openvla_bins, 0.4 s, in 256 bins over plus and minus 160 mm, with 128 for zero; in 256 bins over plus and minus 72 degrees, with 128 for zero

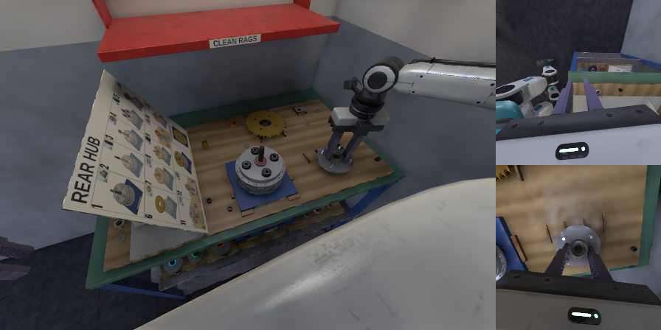R 291 -34 593, 0 62 79, 100 -1 0, 47. L -405 170 319, 9 58 81, -49 -69 54, 27. Base. Head -24 52. Camera 500, 0 -62 -79

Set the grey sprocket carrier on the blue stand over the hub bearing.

111 104 90 128 127 127 73 128 128 128 128 128 128 54 128 128 128 128 128
